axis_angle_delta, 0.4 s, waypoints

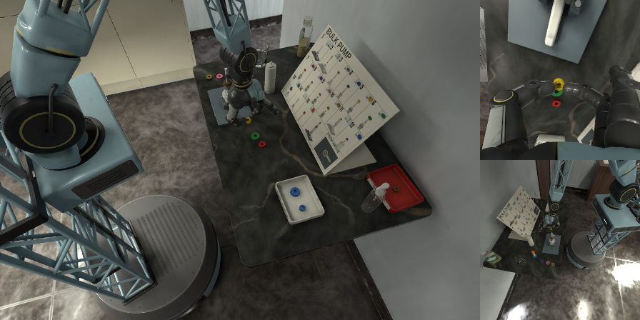R 565 7 799, 10 0 -100, 100 -2 10, 13, tips 0 -21 158, 30 98 176, 0 15 161, -30 100 175. Camera 202 -561 1551, 27 48 -83, 84 -54 -4

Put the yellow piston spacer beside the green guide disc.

position: -0.1 -0.3 -4.1; rotation: -0.06 -0.41 -0.91 0.7; gripper: 0.0; thumb: 0.0 0.3 -0.1; index: 0.0 0.0 0.0; middle: 0.0 -0.5 -0.2; ring: 0.0 0.0 0.0
